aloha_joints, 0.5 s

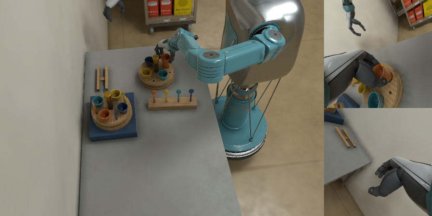R joints 87 38 -67 69 70 -65 10, 673 -255 137, -1 0 -100, 95 32 -1, 44, tips 15 17 125, 21 76 126, 5 76 125. L joints 114 32 -114 120 60 -44 54, 450 31 96, 4 1 -100, -64 77 -1, 39, tips 16 -20 124, 21 -73 126, 4 -74 126. Torso joints 277. Base. Camera 576 1094 1170, -5 -58 -81, -99 12 -2
[1.982, 0.556, -1.989, 2.102, 1.047, -0.761, 0.936, 0.40, 0.016, -0.020, 0.124, 0.021, -0.073, 0.126, 0.004, -0.074, 0.126, 1.523, 0.668, -1.175, 1.212, 1.216, -1.135, 0.181, 0.46, 0.015, 0.017, 0.125, 0.021, 0.076, 0.126, 0.005, 0.076, 0.125, 0.277, 0.000, 0.000, 0.000]

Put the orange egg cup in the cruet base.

[1.915, 0.550, -1.999, 2.087, 0.961, -0.756, 0.965, 0.25, 0.015, -0.027, 0.123, 0.021, -0.068, 0.125, 0.004, -0.072, 0.125, 1.523, 0.668, -1.175, 1.212, 1.216, -1.134, 0.181, 0.47, 0.015, 0.017, 0.125, 0.021, 0.076, 0.126, 0.005, 0.076, 0.126, 0.277, 0.000, 0.000, 0.000]
